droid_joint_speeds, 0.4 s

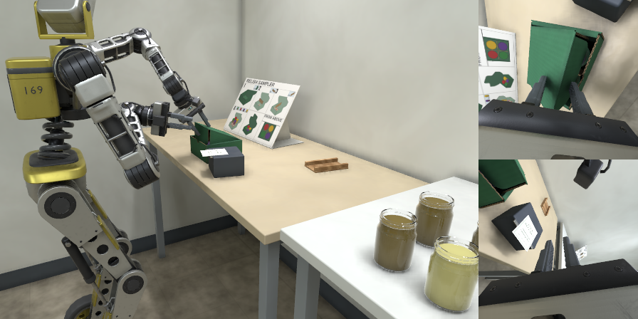R joints 21 12 -74 125 -64 -115 -26, 372 -94 983, 88 -45 -18, 16 -7 98, 20. L joints 108 18 -126 109 59 -59 15, 486 60 918, 54 0 -84, -84 0 -54, 45. Torso joints 422. Base. Camera -40 -1206 1250, 46 83 -32, 88 -48 0

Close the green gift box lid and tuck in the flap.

[0.00, 0.00, 0.00, 0.00, 0.00, 0.00, 0.00, 0.82, 0.00, 0.00, 0.00, 0.00, 0.00, 0.00, 0.00, 0.54, 0.000, 0.000, 0.000, 0.000]
